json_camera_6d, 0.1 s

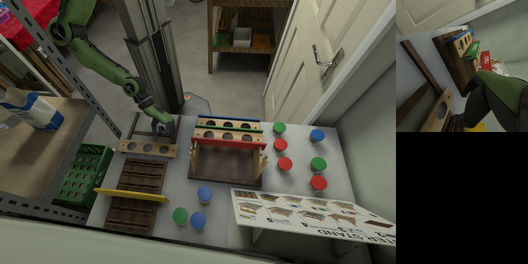R -137 23 768, -7 92 37, 98 13 -13, 28, tips 15 17 124, 15 76 125, 6 43 74, -10 40 66. Base. Camera 741, -6 -52 -85
{"arm": {"position": [-0.137, 0.023, 0.768], "rotation": [0.170, -0.359, 0.918, 0.983, 0.128, -0.132], "gripper": 0.028, "thumb": [0.015, 0.017, 0.124], "index": [0.015, 0.076, 0.125], "middle": [0.006, 0.043, 0.074], "ring": [-0.010, 0.040, 0.066]}, "base": [0.000, 0.000, 0.000]}

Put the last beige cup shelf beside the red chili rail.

{"arm": {"position": [-0.169, 0.046, 0.786], "rotation": [0.149, -0.364, 0.919, 0.987, 0.109, -0.116], "gripper": 0.028, "thumb": [0.015, 0.017, 0.124], "index": [0.015, 0.076, 0.125], "middle": [0.006, 0.043, 0.073], "ring": [-0.010, 0.040, 0.066]}, "base": [0.000, 0.000, 0.000]}
